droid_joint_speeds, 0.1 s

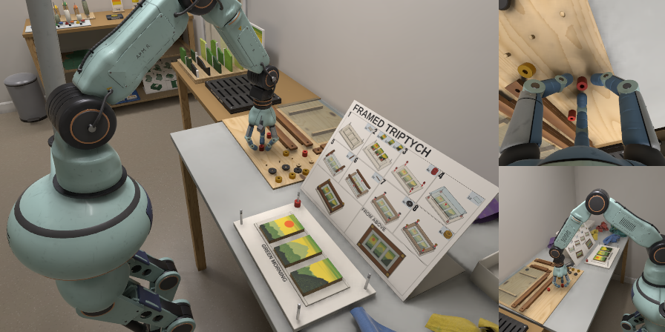R joints -14 40 98 -3 35 -103, 486 123 830, -1 0 -100, -49 87 0, 32, tips 0 -24 147, 21 12 146, -21 12 147. Torso joints 275. Base. Camera 22 -776 1478, 34 73 -59, 91 -42 -1

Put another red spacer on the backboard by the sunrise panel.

[0.00, 0.04, -0.01, 0.00, -0.03, 0.00, 0.77, 0.000, 0.000, 0.000, 0.000, 0.000, 0.000, 0.000, 0.000, 0.000, 0.000, 0.000, 0.000, 0.00]
